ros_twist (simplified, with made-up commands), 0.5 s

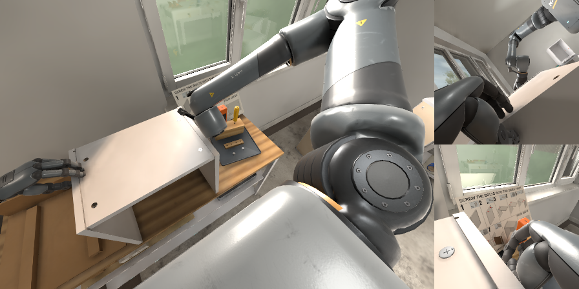R 519 -212 1047, 39 28 -88, 56 -83 -2, 0, tips 13 47 105, 24 53 109, 6 44 69, -13 41 62. L 488 206 1106, 1 -68 -73, -1 73 -68, 30, tips 16 -23 124, 26 -69 125, 6 -69 124, -13 -41 67. Base. Head -33 54. Camera 112 -39 1519, 50 -32 -80, -54 -84 0

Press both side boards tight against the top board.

right_twist: {linear: {x: 0.000, y: 0.000, z: 0.000}, angular: {x: 0.00, y: 0.00, z: 0.00}}
right_gripper: {position: 0.000}
right_thumb: {thumb_x: 0.000, thumb_y: 0.000, thumb_z: 0.000}
right_index: {index_x: 0.000, index_y: 0.000, index_z: 0.000}
right_middle: {middle_x: 0.000, middle_y: 0.000, middle_z: 0.000}
right_ring: {ring_x: 0.000, ring_y: 0.000, ring_z: 0.000}
left_twist: {linear: {x: -0.001, y: -0.008, z: -0.003}, angular: {x: 0.21, y: 0.00, z: 0.00}}
left_gripper: {position: 0.016}
left_thumb: {thumb_x: 0.003, thumb_y: -0.003, thumb_z: -0.002}
left_index: {index_x: 0.000, index_y: 0.000, index_z: 0.000}
left_middle: {middle_x: 0.000, middle_y: 0.000, middle_z: 0.000}
left_ring: {ring_x: 0.000, ring_y: 0.000, ring_z: 0.000}
cmd_vel: {linear: {x: 0.000, y: 0.000}, angular: {z: 0.000}}
head: {pan: 0.00, tilt: 0.00}
